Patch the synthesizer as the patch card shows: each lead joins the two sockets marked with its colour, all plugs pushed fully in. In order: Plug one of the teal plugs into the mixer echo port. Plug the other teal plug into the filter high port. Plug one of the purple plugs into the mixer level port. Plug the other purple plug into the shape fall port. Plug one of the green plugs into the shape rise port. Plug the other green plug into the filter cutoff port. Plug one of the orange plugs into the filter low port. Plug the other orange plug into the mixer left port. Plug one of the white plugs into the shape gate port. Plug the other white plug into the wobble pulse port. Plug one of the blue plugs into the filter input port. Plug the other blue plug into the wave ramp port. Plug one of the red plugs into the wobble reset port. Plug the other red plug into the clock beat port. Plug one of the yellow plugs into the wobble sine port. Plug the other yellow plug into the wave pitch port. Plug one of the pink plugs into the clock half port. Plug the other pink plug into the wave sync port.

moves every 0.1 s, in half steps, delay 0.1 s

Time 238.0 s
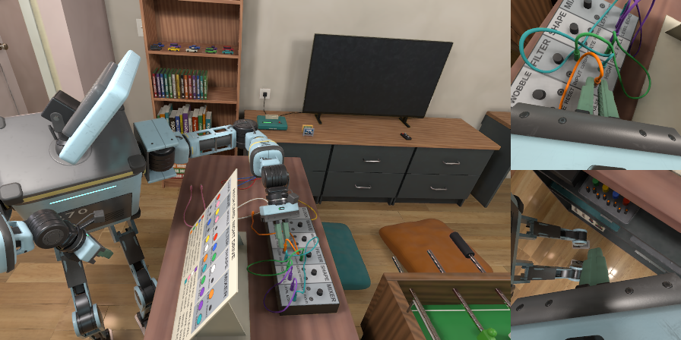C534 R407685400533585541578500438000e333622327 L533682413519575437404500471009e497642521

L500522500
L500522500
L502502500502500500500
hold
L500500498
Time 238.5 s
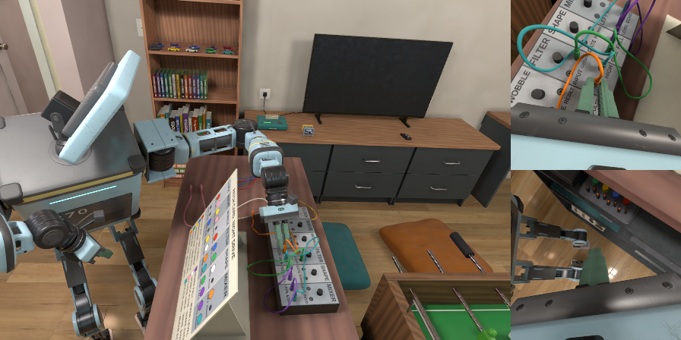C534 R407685400533585541578500438000e333622327 L533682413519575437404500471009e497642521

hold
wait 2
L500504500
L500506500
L500506500502500500500
hold
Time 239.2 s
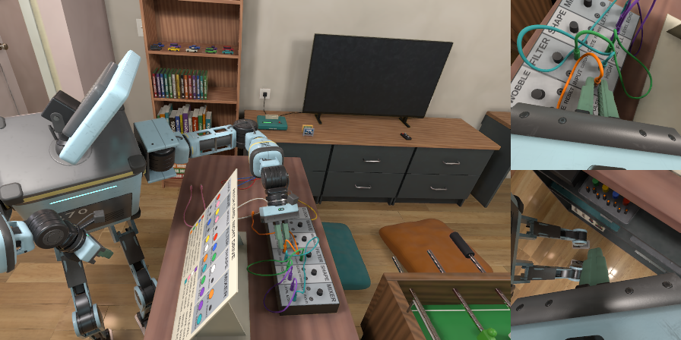C534 R407685400533585541578500438000e333622327 L533682413519575437404500471009e497642521

hold
L502514500
L502522502502500502500
L502528502503500503500
L502534502507500504500
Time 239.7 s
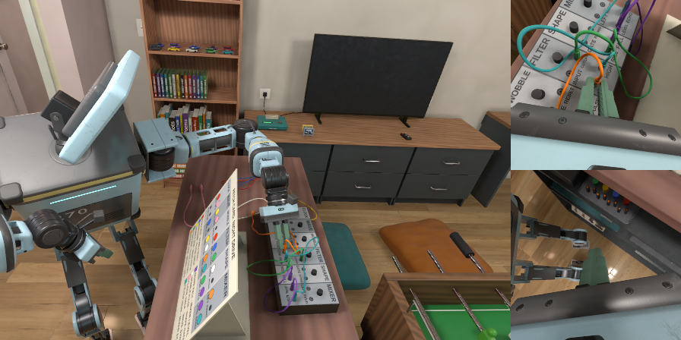C534 R407685400533585541578500438000e333622327 L533683413520575437404500471009e497642521

L502534502
hold
hold
hold
L499536504
L499540504
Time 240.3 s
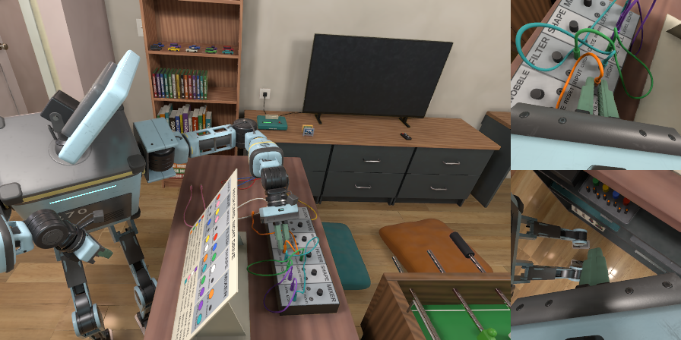C534 R407685400533585541578500438000e333622327 L533683413519575436404500471009e497642521

L501544504
L501546506
hold
hold
hold
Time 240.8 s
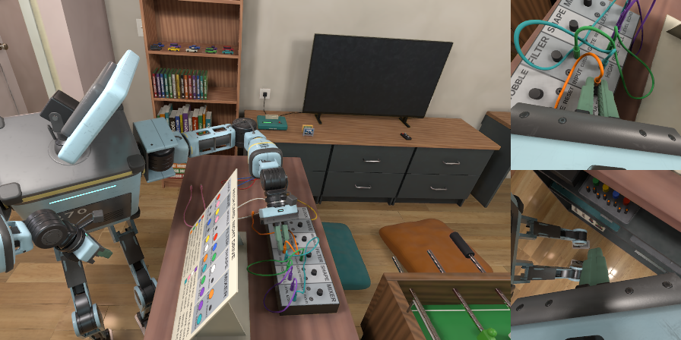C534 R407685400533585541578500438000e333622327 L533684413520573435404500471009e497642522

L499530504
L501516504513500505510
L501514504511500505508
hold
hold
hold
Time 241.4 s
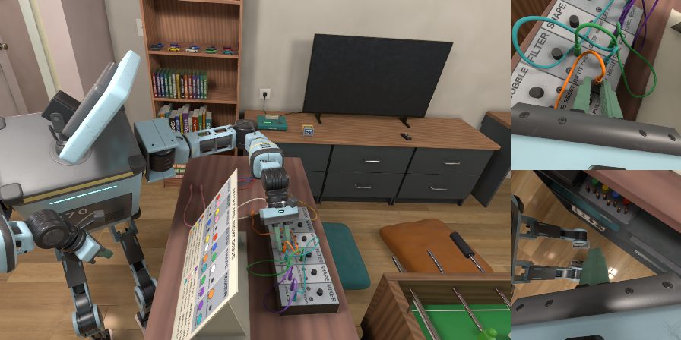C534 R407685400533585541578500438000e333622327 L533685413519576438404500471017e498642520

hold
hold
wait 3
R500496500e498508498 L500504500
R500486498e497522493 L500492500e500486500
R502472498498500500500e496526491 L500474500500500500500e500470502
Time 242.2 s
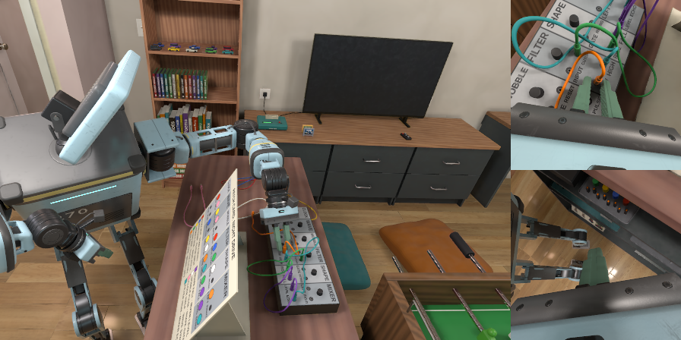C534 R407684400533585541578500438000e333622327 L533685413519577439404500471017e498642520

R500460498e495516495 L500456500e498456502
R500450498e494504499 L500446500e500452500
R500440498e493496503 L500438500500500500500e500454500
R500444500498500498500e495490505 L500442500498500500500e500456502
R500452500e494484507 L500448500e498458502
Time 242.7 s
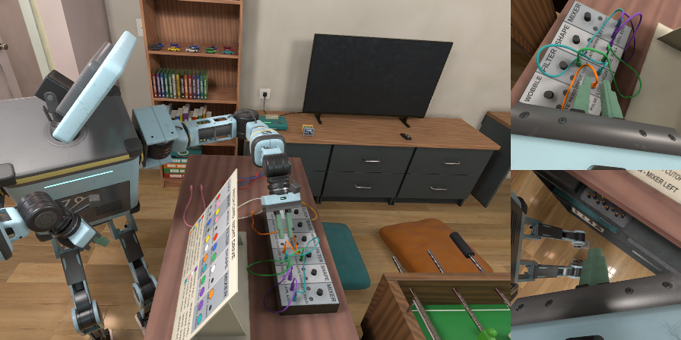C534 R408671400533585540578499438000e331625326 L533670413519577438404500471017e497631520

R500456500e494482507 L500454500e500460500
R500456500e494482509 L500456500e500462500
R500460500e495482511 L500460500e498466500
R500466500e493484511 L500468500e498470500
R500468500e493490513 L500470500e498474498
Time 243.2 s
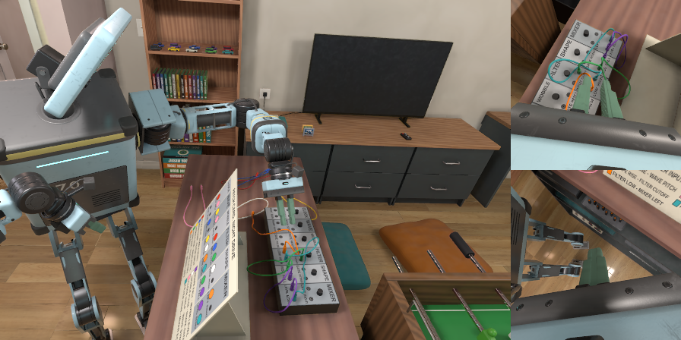C534 R407658400533585540579498438000e330620328 L533658413519576438404500471017e497620520

R500472500502502500500e492494517 L500476500e498478498
R500484500502502502500e490502518 L498490500502500500500e499484496
R500500500502500502500e495518513 L500504500504500501500
Re499518504
hold
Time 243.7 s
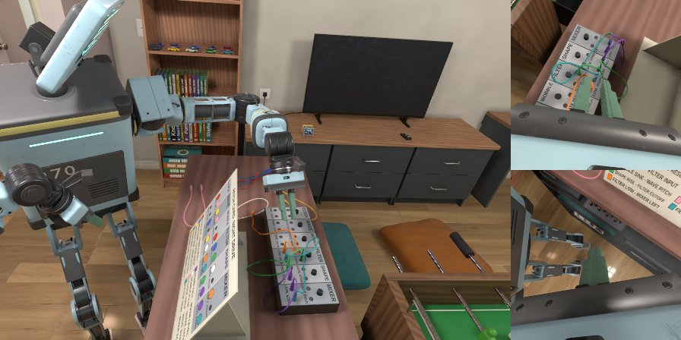C534 R407655400532585541578500438000e327620332 L533655413518578440404500471017e497615520

L500492500498500500500
R500496500
L499498506502500500523
L497500524506500501500
L492502547511500505500
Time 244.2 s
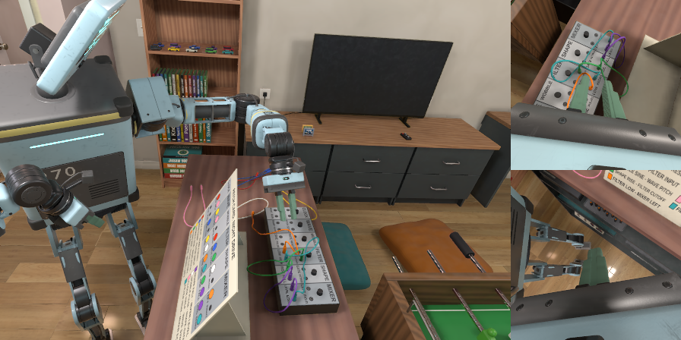C534 R408654400532585541578500438000e328621332 L533655414518578440404500471029e497615520

L487506575521500507500
L485508597527500508500
L482506609531500509500
L479508614532500511500
L473520613538498513500
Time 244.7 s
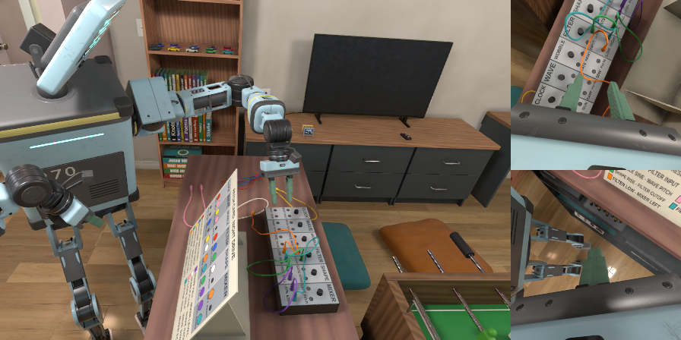C534 R408654400533585541578500438000e328621332 L529657438513591459404500471040e491602530

L466532605546496514500
L455550584551494518500
L447562562553492518500
L449564544551490518500
L454558531546490516500
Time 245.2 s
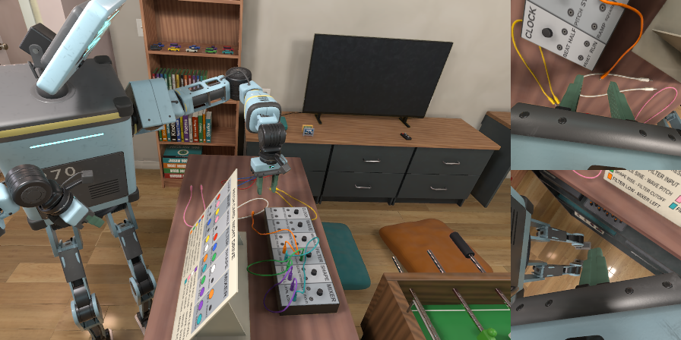C534 R407654400533585541578500438000e328621332 L517669462499600503406500466040e489597532

L463546520536494514500
L475530513525496510500
L486514507513498505500
hold
L500500500
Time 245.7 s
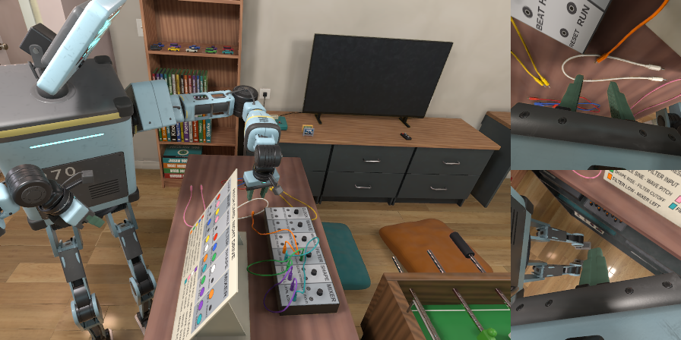C534 R408654400533585541578500438000e328621332 L510678466489596527408500462040e494611525

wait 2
L500502498500500500494
L498510500502500500500
L496522499503502503500
L493534496513506507500
L487540495525512510500
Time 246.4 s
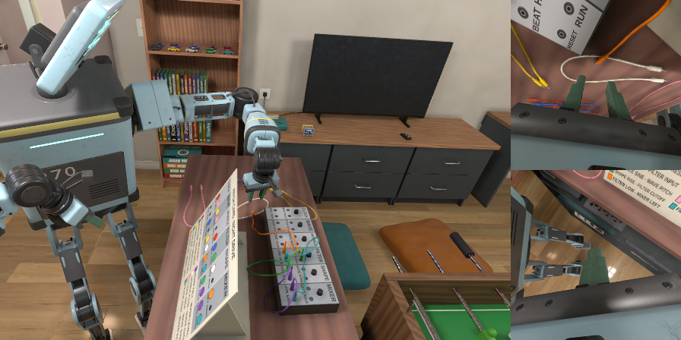C534 R407654400533585541578500438000e328621332 L509680466488595528407500462034e495613524

L485540493528514510500
L485536493527512508500e509560449
L487528493521510505500e508536457
L491518496516508503500e507518469
L496510499
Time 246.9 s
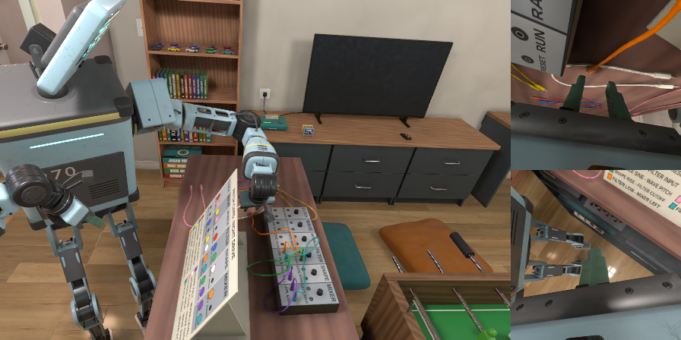C534 R407654400533585541578500438000e328621332 L505691464485584552404500473034e498631510

hold
L500498500500500500500
hold
hold
L502500500500500500491
